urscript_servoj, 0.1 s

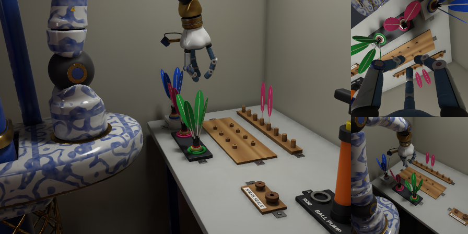R joints -8 4 -3 122 5 45 -22, 439 49 217, 15 7 -99, 90 41 17, 24, tips 0 -20 147, 18 10 147, -17 10 147. Torso joints 534. Base. Camera -19 -911 475, 34 88 -35, 92 -38 -6
servoj([-0.1403, 0.0711, -0.0484, 2.1344, 0.0798, 0.7794, -0.3905])
rq_move(212)
set_thumb([0.000, -0.020, 0.147])
set_index([0.018, 0.010, 0.147])
set_middle([-0.017, 0.010, 0.147])
set_torso([0.534])
set_base([0.000, 0.000, 0.0000])

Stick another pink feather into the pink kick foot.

servoj([-0.1403, 0.2362, -0.0649, 1.9282, 0.0612, 0.8513, -0.2546])
rq_move(210)
set_middle([-0.017, 0.011, 0.147])
